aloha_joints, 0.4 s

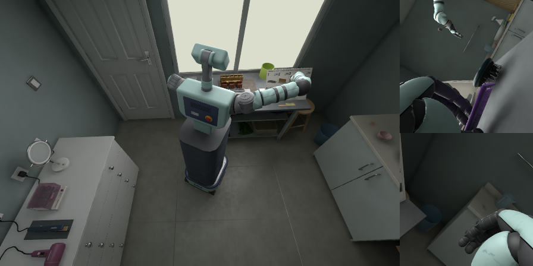R joints 95 79 -119 78 -127 58 -98, 544 -557 1069, 12 0 -99, 48 -87 6, 30, tips 13 18 104, 17 60 105, 4 61 105. L joints 44 44 -106 53 -117 -68 -155, 430 219 778, 43 -51 -75, -16 77 -61, 16, tips 12 -26 103, 18 -55 105, 3 -55 106. Torso joints 355. Base. Camera -684 -330 1996, 49 28 -82, 45 -89 -4
[0.760, 0.774, -1.847, 0.926, -2.038, -1.195, -2.701, 0.20, 0.012, -0.026, 0.103, 0.018, -0.055, 0.105, 0.003, -0.055, 0.106, 1.651, 1.384, -2.071, 1.366, -2.220, 1.014, -1.714, 0.38, 0.013, 0.018, 0.104, 0.017, 0.060, 0.105, 0.004, 0.061, 0.105, 0.355, 0.000, 0.000, 0.000]

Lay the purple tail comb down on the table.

[0.768, 0.847, -1.852, 1.020, -2.042, -1.176, -2.731, 0.57, 0.015, 0.004, 0.104, 0.018, -0.055, 0.105, 0.003, -0.055, 0.106, 1.653, 1.384, -2.071, 1.367, -2.221, 1.016, -1.715, 0.38, 0.013, 0.017, 0.104, 0.017, 0.061, 0.105, 0.004, 0.061, 0.106, 0.354, 0.000, 0.000, 0.000]
